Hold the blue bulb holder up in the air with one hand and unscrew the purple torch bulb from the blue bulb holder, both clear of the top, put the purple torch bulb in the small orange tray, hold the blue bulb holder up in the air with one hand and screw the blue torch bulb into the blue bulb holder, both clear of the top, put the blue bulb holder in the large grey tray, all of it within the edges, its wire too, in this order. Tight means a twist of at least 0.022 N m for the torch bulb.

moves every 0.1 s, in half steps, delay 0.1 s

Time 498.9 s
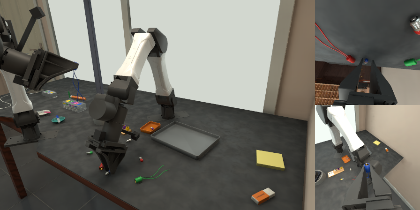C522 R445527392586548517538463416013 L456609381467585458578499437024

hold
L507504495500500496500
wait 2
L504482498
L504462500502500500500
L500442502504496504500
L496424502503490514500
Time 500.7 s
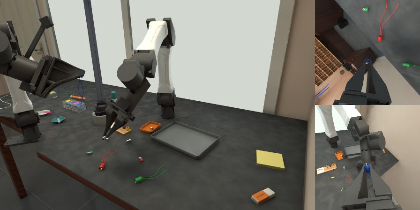C522 R451535392586549515544445429013 L455578392435564458574567488008

R548634506420456493500 L504376571559468596500
R537628509432460494500 L508392563554476585500
R528604507446468495500 L510412549546484568500
R518578504458476496500 L509434537537490554500
R512552501 L506462521529496537500
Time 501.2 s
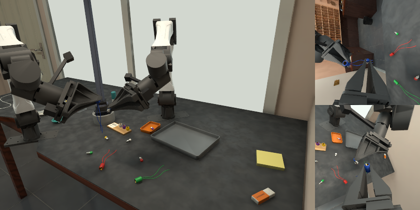C522 R457555396584552517555425464013 L458561402418541459534591525008

L503484508522498526500
L502496502
hold
L502504500507500507500
L502506500
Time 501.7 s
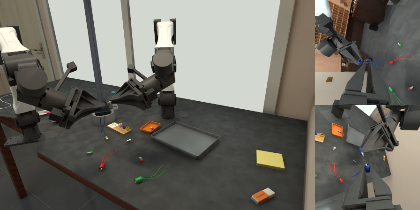C522 R458558396584552516555421473013 L459558403415535462522591534008

hold
hold
L502508500
hold
hold
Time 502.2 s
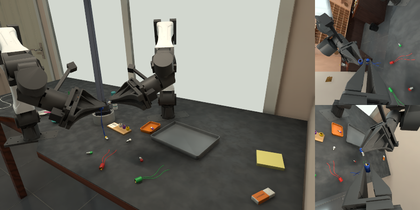C522 R458558396584552516554420474013 L458558403415535462522591535008

hold
hold
hold
hold
hold
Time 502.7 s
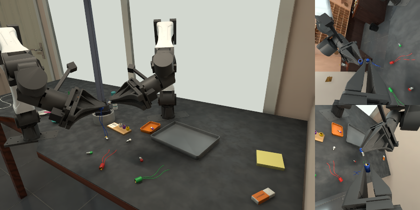C522 R458558396584552516554420474013 L458558403415535462522591535008

hold
hold
hold
hold
hold
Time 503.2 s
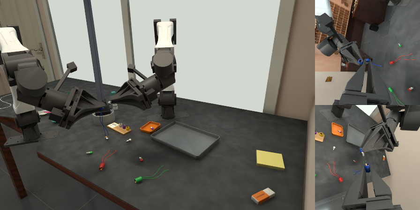C522 R458558396584552516554420474013 L458558403415535462522591535008

hold
hold
L501500492506502499500
L499494484508502497500
L494484479509502495500
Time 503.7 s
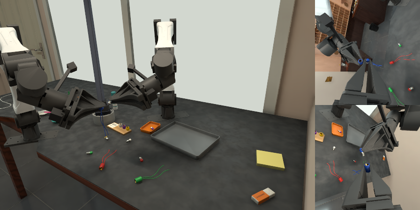C522 R458558396584552516554420474013 L458558403415535462522591536008

L488474477506502497500
L486476481504502498500
L484484482504502498500
L486494481502502498500
L490496477500500498500
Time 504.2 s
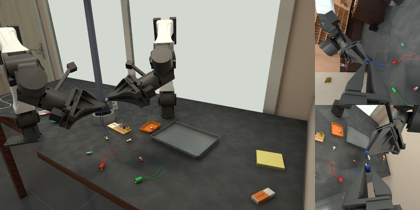C522 R458558396584552516555420474013 L457554400414536464523590536008

L494498479
L496498482
hold
hold
hold
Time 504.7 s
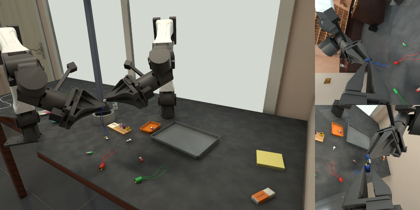C522 R458558395584552516555420474013 L456554398414537465524590536008

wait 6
L499494492496500498500
L500494496
hold
L498496498
L496498500498500500500
L494504501
L492516497500502498500
L492530495502502496500
L496540498507504491500
L500548500512506483500
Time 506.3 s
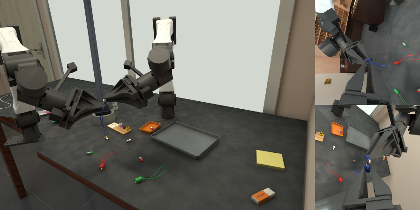C522 R458558395584553515555421474013 L456555398414537465524590536008

L504548504511510469500
L507538507510514457500
L511528507505518444500
L515526507502522436500
L517522512502526430500
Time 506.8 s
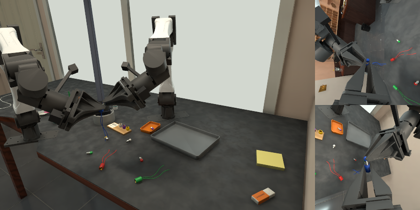C522 R458559395583553514555421474013 L455557397421555474547582532008

L517518510500528430500
L510510505498526436500
L504498502495522445500
L503484508492516461500
L505470516488510475500
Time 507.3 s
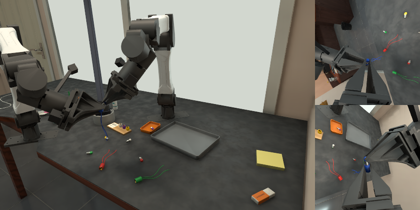C522 R458559395584552515554420474013 L455556398439577481574564520008

L506476525493506487500
L506486527499504494500
L506490527
hold
hold
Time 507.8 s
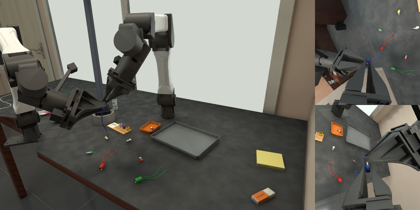C522 R458558396584551517554420474013 L456555399441579481577561518008

hold
hold
hold
L500500500500500500500
hold
